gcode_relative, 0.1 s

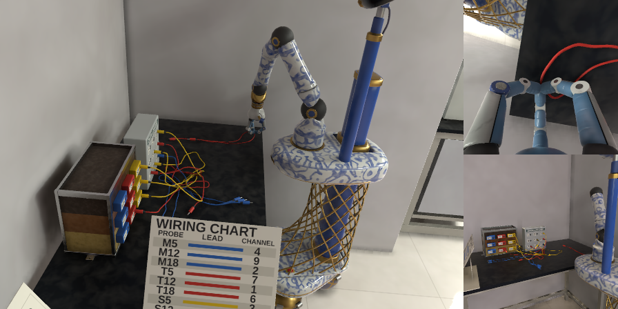R 253 -259 26, 1 0 -100, 91 -42 1, 0, tips 0 -8 133, 6 4 134, -7 3 134. Base. Camera 726 1579 990, -17 -85 -50, -99 15 7

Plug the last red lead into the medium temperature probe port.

M100 (base) 3.2 19.8 0.0
